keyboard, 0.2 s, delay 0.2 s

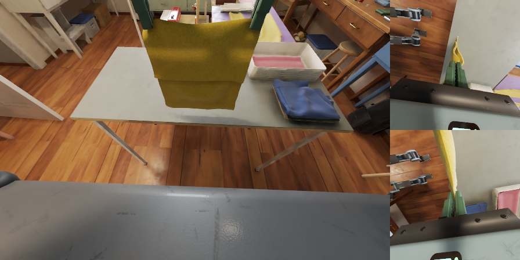R 123 112 321, -8 100 0, 3 0 100, 5. L -99 114 329, 10 100 1, 2 -1 100, 3. Base. Camera 428, 0 86 51, 100 0 0

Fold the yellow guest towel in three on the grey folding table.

L> x3 B -12 -11 0.0
